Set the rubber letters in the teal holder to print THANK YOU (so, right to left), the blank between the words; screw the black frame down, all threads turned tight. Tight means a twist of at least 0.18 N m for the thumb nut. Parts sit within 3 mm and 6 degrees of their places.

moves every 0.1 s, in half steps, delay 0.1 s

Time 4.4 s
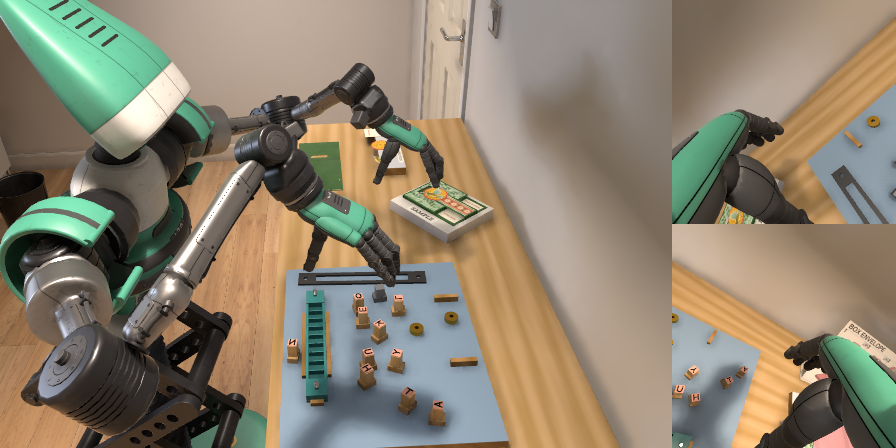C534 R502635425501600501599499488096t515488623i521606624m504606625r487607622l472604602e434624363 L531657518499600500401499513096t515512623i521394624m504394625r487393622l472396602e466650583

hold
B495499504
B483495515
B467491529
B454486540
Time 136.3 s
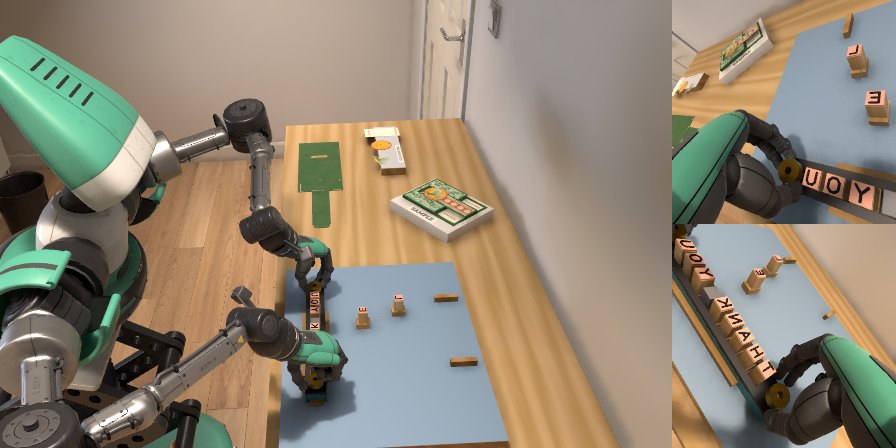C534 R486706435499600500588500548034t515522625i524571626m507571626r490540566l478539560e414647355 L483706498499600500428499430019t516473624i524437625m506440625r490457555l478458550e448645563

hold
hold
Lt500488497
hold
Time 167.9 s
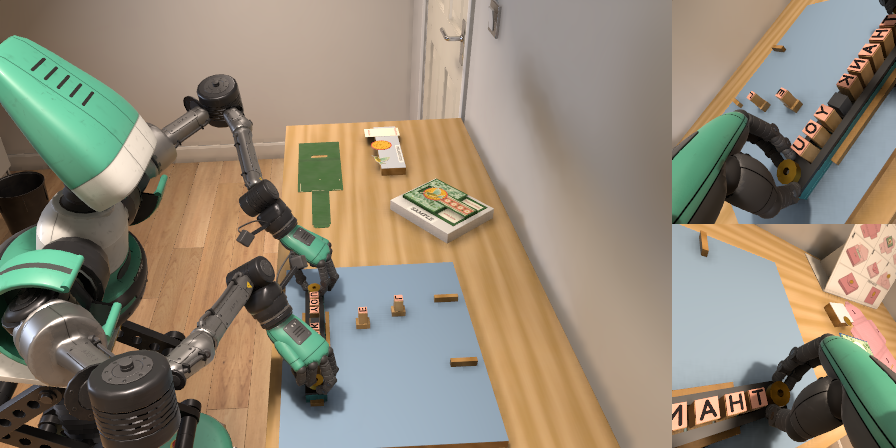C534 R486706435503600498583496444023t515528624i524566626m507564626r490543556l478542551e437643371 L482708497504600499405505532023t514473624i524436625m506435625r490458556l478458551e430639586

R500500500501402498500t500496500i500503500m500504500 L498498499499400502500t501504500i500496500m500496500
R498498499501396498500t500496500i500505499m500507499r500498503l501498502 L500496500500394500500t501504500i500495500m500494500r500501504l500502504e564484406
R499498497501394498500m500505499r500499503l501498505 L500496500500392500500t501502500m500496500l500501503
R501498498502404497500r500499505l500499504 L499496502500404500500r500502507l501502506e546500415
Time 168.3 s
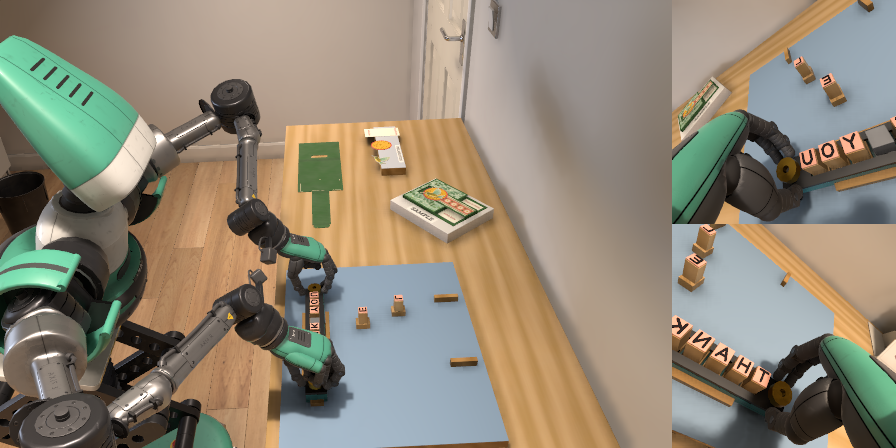C534 R485707435503600500598497518033t515523624i524570625m507571625r490542558l479540553e417649356 L482707498504600501410504457033t515477624i524431625m506429626r490459559l478460554e443637568

R504500498502424497500r500499503l500499503 L499500502500420500500l500500503
R503498499501452498500m500499500r500497504l500500502 L501498503500450500500r500500504l500500503
Rr500499505 L499498502502478501500r500500502l500500502
Rl501500502 L499498502r500500502
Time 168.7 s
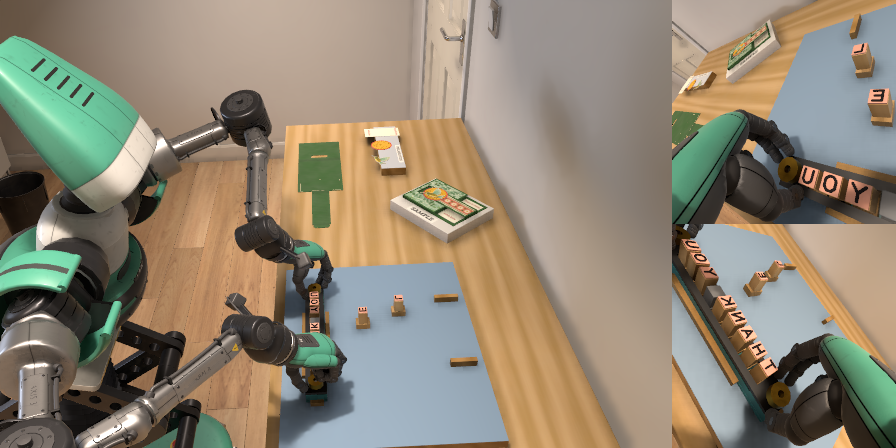C534 R486707435504600502585496553033t515523624i524571625m507571625r490540563l478539557e411651354 L482707498503600503432504426033t515477624i524430625m506429626r490460564l478460558e448638559

Rr500500502 Lr500500502
Rr500500501l500500502 Ll501500501
Rt500503500i499497500m500496500l500500502 Lt500496500i500504500m500504500l501501501
Rt500504500i499496500m500495500 Lt500495500i500505500m500506500
Rt500504500m500495500 Lt500495500i500505500
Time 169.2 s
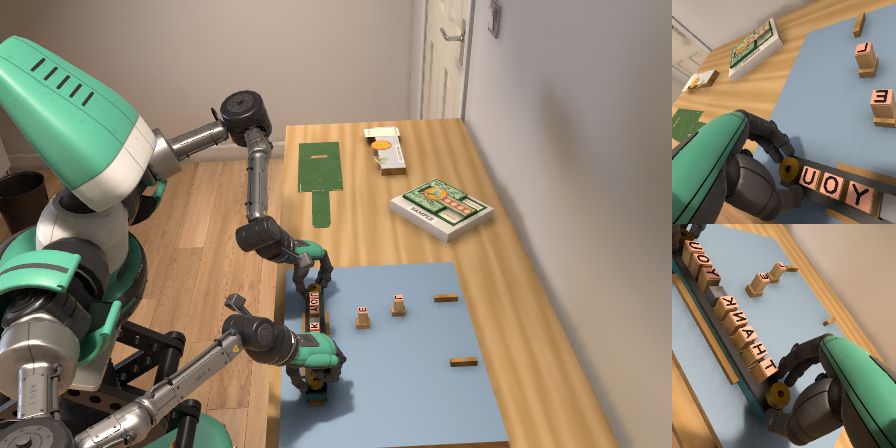C534 R486707435504600502585496553030t515524624i524570625m507569625r490540566l478539559e411651354 L482707498503600504432505426029t515476624i524432625m506431626r490460566l479461559e448638559

Rt500504500i500496500m500495500 Lt500496500i499505500m500506500
Rt500504500m500495500 Lt500501500i499503500m500506500
Rt500499500i500497500m500498500 Lt500499500i499501500m500501500
Ri500497501m499500500 Lt500493498i500504498m500502498r500500499
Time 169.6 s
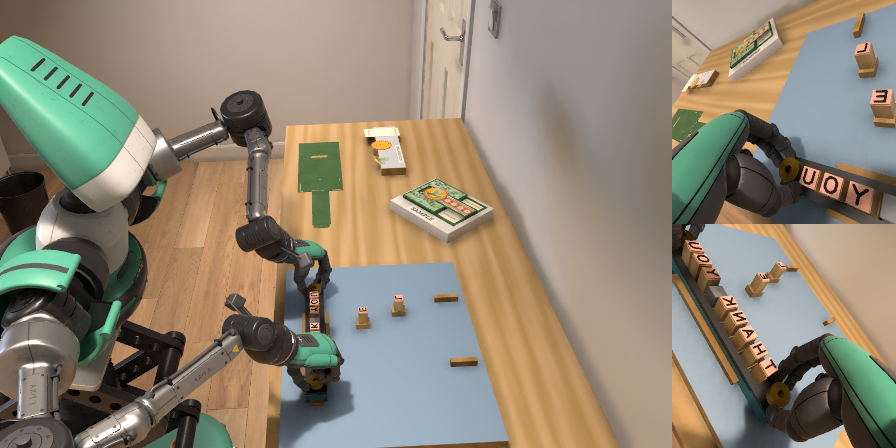C534 R486707435504600502585496553023t515527625i523565625m507564626r490540566l479539560e411651354 L482707498503600504432505426023t515474625i524435626m506437626r490460566l479461559e448638559

Ri500496501 Lt501487497i499506498m500504497r500500497l500500498
Ri500495500 Lt501487496m500505497
Rt500505499i500498499m500497499 Lt501488497i499506499m500506498r500500497l501500497
Rt501509498i499497498m500495498r500500498l500500498 Lt501489497m500505498r500500497
Rr500500497l501500497 Lt501491498m500504499r500500497l501499497
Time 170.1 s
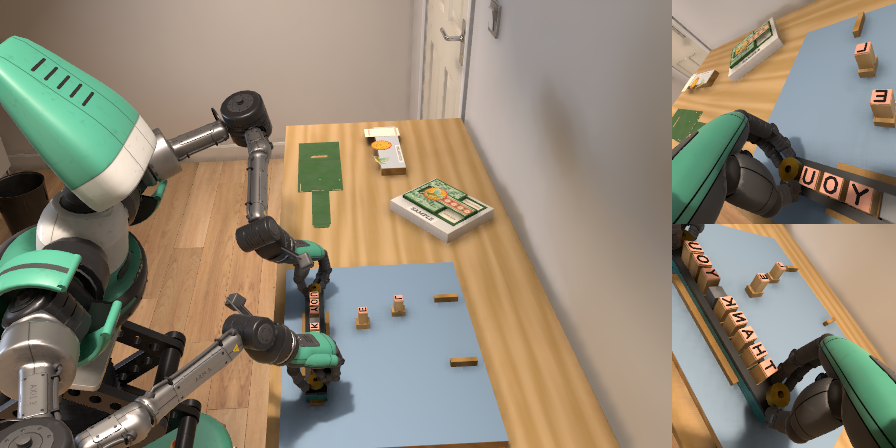C534 R486707435504600502585496553022t515526624i524563626m506564625r490540566l479539560e411651354 L482707498503600504432505426021t515471624i524435626m506437625r490460563l479461557e448638559

R498500499500508500500i499496499 L500498500500508500500r500500497
R497500501500534500500t500509498i500495498m500495498r500500497l501501497 L500498500501534498500r500500497l500500498
R497500501499562502500r500500497 L500500500501564498500l500500498e474488550
R496500502499588502500t501509498l500500498e554472523 L500500500500590500500r500499497l500500498
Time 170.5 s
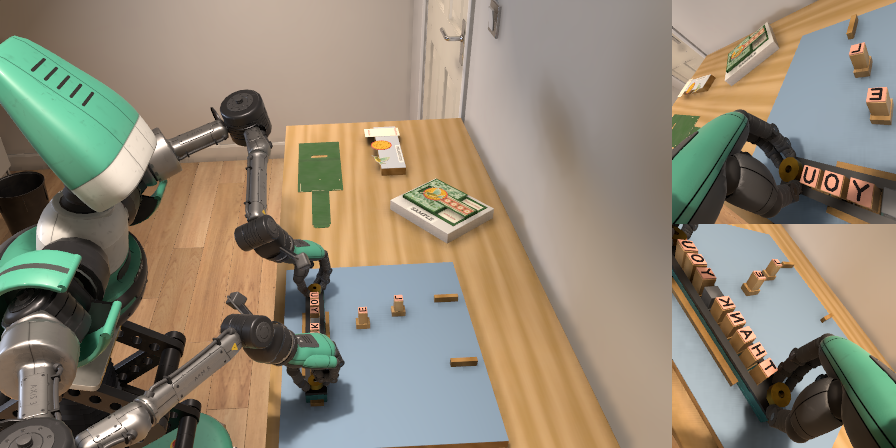C534 R486707435504600502589496545021t515528624i524563625m506564625r490540563l479540556e412651354 L482707498503600503426505433021t516472624i524435626m506437625r490460560l479460554e447638560

R496498502499604502500t502510498i499494499m500493498r500500497l500500498 L500500500500602500500
R499500502500612500500t503511497m500492497l500500498 L500500500500610500500e434510600
R499500502500612500500t503512497i498492498m500491497r500501497l500501498 L498500499503610499500r499499499l500499499
R497498501499600502500l500501498e591474576 L498500499501600498500t500489497i499506498m500505498
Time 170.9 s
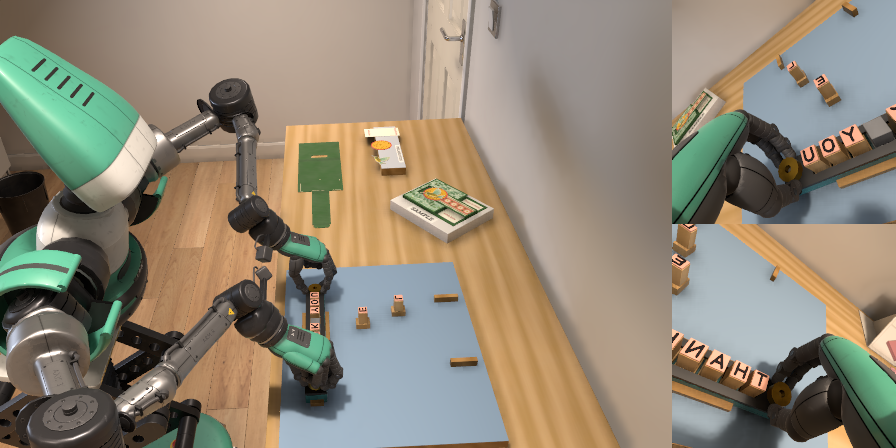C534 R486707435504600500595496470020t514529624i524563625m506564625r490540559l479540553e431644365 L482708498504600500400504503021t515472624i524436626m506437625r491459557l479460552e434638581

R497500501499580502500i499493498r500501498 L498500499501580498500t500488497i499507498r499499499
R497500501499546502500r500501498 L498498499498546499500t501486497m500506498r500498499l500499499
Lt501489497i499506498m500505498
Lt501491498i499505499m500504499
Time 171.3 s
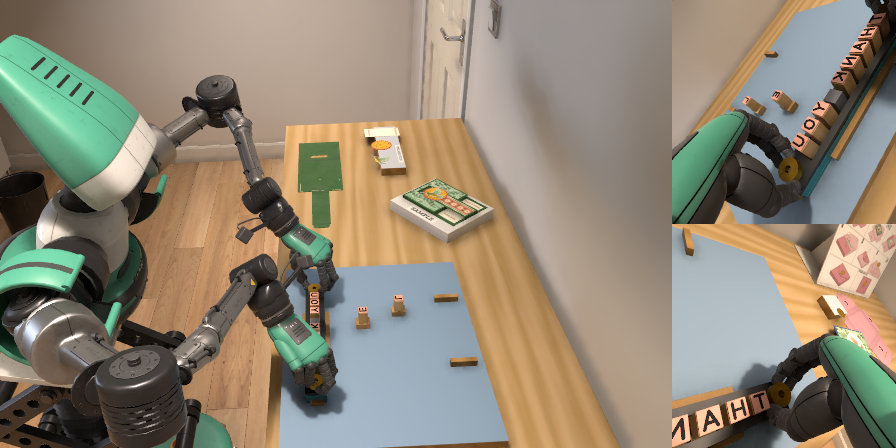C534 R486706435504600498572496431020t515529624i524563625m507564625r490541557l478541552e439642374 L482708498505600498412505547020t515471624i524436625m506437625r490457556l478459551e428640588

Rr499502499l500501499 L499500497500500500500t501489497i499506498m500504498
Lt501488497m500505498
Lt501486496i499507498m500506498
Rt502511497i498494498m499492497 Lt501487496m500505498
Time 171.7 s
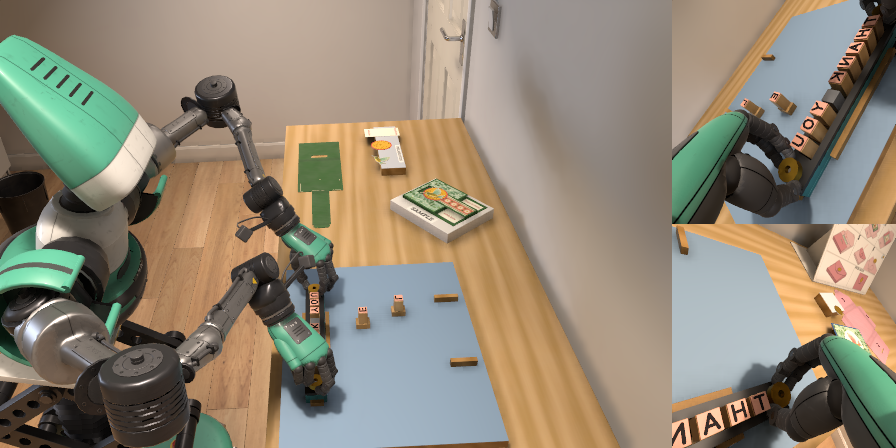C534 R486706435503600497572496431020t515529624i524563625m507564625r490543556l478542551e439642374 L482708498505600498412505548020t515472624i524436625m506437625r490457556l478458551e428640588

R497500501499494502500t501505499i499497499m500497499 L498500499500494500500t500494499i500503499m500502499
R497500501500484500500t500499500i501500500m500501500 L498500499500484500500t500501500i500499500m500499500
R497500501500462500500i501501500 L497500498500462500500m500499500e521490478
R497500501500436500500t499498500i500501500m500502500e447506449 L497498498499436502500t500502500i500498500m500499500
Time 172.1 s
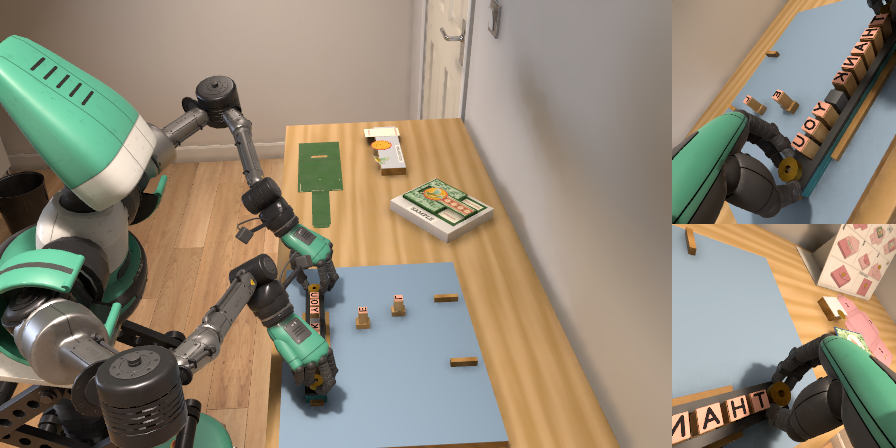C534 R486707435504600497580496440023t516527624i525565626m507565626r490543556l478542551e437643371 L482708498505600498407505537023t514473624i524435625m506435625r490457556l478458551e429640587

R498500499500414500500t499498500i499502500m500502500 L498498499499414502500t501502500i500498500m500498500
R498498499501402498500t500496500i499503500m500504500 L498498499498400499500t500504500i500496500m500497500
R498498499501396498500t500496500i499505499m500505499r500500503l500500503e401532435 L498500499500394500500i500496500m500495499r500502504l500501504e567490405
R500498500501392498500r500499504l501498505 L500498500500392500500m500496500l500501503
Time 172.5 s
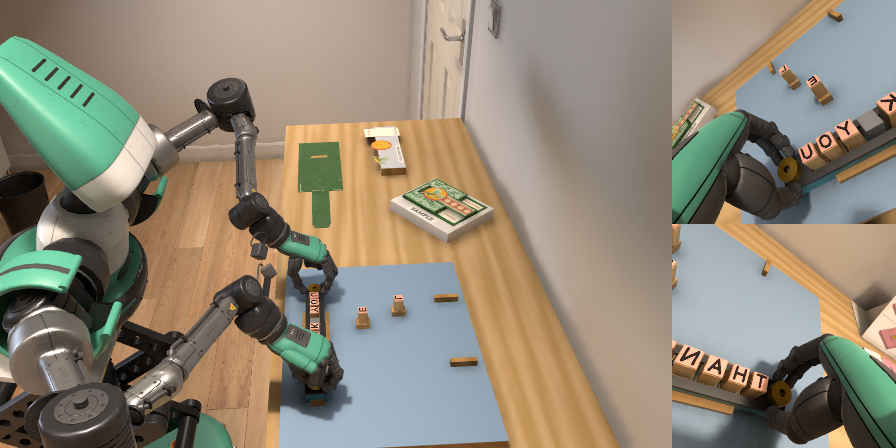C534 R485707435504600499599496490028t515525624i524568626m507569626r490543556l478542551e426646362 L482708498505600500402504483029t515476624i524432625m506433625r490457556l478459551e437638578

R503498499501404498500m500502500r500498507l501497506 L500496500500404500500t500501500r500502507l501502506e547498409
R504500498501424498500i500501500r500499504l500499503 L500500500500420500500r500500504l500501503
R503498499502452497500l500500502 L500498500500450500500r500500504
R503498499503478499500r500500502l500500502 L499500502502478501500r500500502l500500502
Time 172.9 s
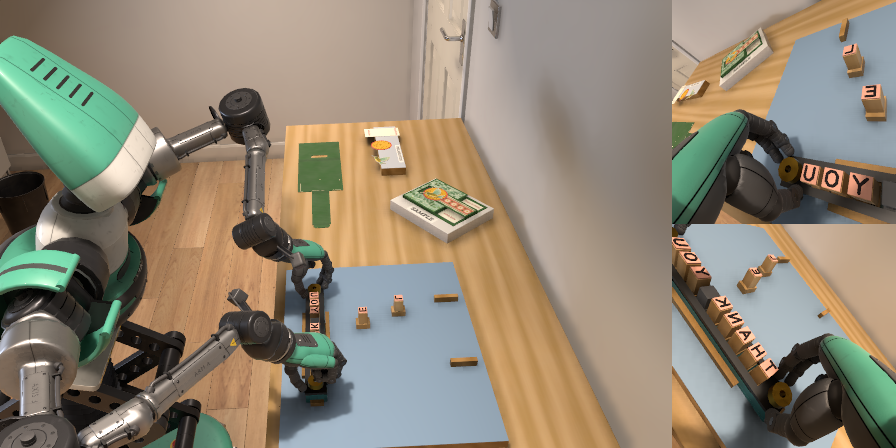C534 R486707435503600501587496549034t515523624i524571625m507571625r490542562l478540557e413651354 L482708498504600503429504429033t515477624i524429625m506429625r490459563l478461556e447638561

L499498502r500500502
R500498500500500500500r500500502 Lr500500502
Rr500500502l501500501 Ll501500502
Lr500501501
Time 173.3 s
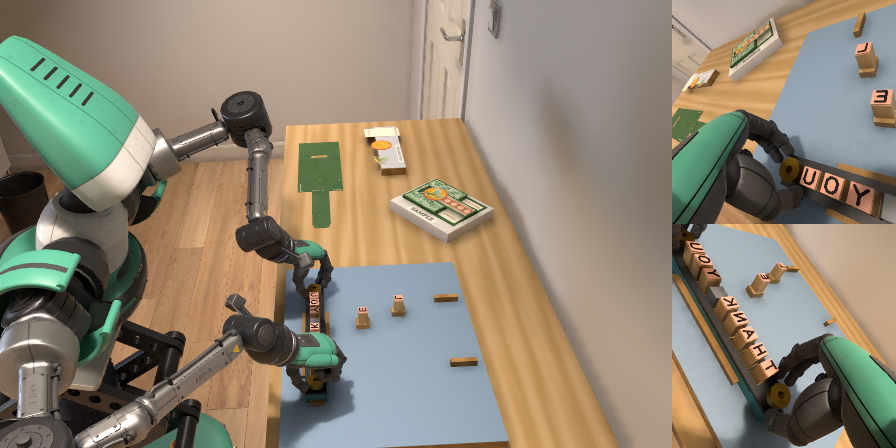C534 R486707435504600502585495553034t515523624i524571625m507571625r490541565l478540559e411651354 L482707498503600504433505426033t515477624i524429625m506429625r490459566l479461559e448639559

Rt500503500i500498500m500496500r500499502 Lt500496500i500504500m500504500
Rt500504500i500496500m500495500 Lt500495500i500505500m500505500
Rm500495500 Li500505500m500505500
Rt500503500i500496500m500495500 Lt500496500i500505500m500505500
Rt500503500i500497500m500495500 Lt500496500i500505500m500505500
